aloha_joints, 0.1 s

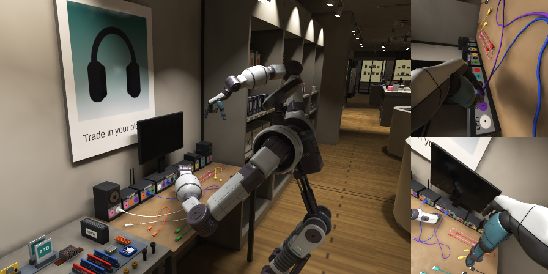R joints 8 142 40 123 -75 56 -113, 584 -140 508, 0 0 -100, 100 0 0, 85, tips 21 -14 152, 22 129 153, 8 55 93. L joints 56 42 -45 111 46 -39 -48, 763 88 78, 76 -1 -65, -8 99 -12, 0, tips 18 -45 153, 26 -70 156, 8 -56 79. Torso joints 486. Base. Camera -321 1540 835, 49 -84 -24, -86 -50 1
[0.985, 0.740, -0.792, 1.935, 0.796, -0.687, -0.839, 0.00, 0.018, -0.045, 0.153, 0.026, -0.070, 0.156, 0.008, -0.056, 0.079, 0.134, 2.473, 0.705, 2.144, -1.302, 0.983, -1.976, 0.72, 0.021, -0.014, 0.152, 0.022, 0.129, 0.153, 0.008, 0.055, 0.093, 0.486, 0.000, 0.000, 0.000]

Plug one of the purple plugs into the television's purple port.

[1.063, 0.746, -0.865, 1.824, 0.998, -0.607, -1.013, 0.00, 0.022, -0.061, 0.148, 0.028, -0.052, 0.149, 0.008, -0.056, 0.079, 0.135, 2.471, 0.706, 2.145, -1.301, 0.984, -1.977, 0.72, 0.021, -0.014, 0.152, 0.022, 0.129, 0.153, 0.008, 0.054, 0.093, 0.486, 0.000, 0.000, 0.000]
